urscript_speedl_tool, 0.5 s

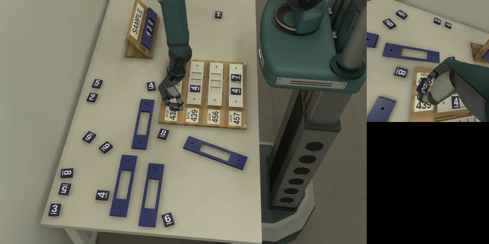R -27 1127 874, 33 86 -39, -68 50 53, 23, tips 15 20 124, 15 70 125, 7 44 64. Base. Camera 1989, 0 81 58, 100 0 0

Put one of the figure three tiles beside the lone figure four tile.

speedl(in_tool([-0.116, 0.030, -0.028, 0.32, 0.57, 1.58]), a=5)
rq_move(235)
set_thumb([0.000, 0.000, 0.000])
set_index([0.000, 0.000, 0.000])
set_middle([0.000, 0.000, 0.000])
set_base([0.000, 0.000, 0.000])
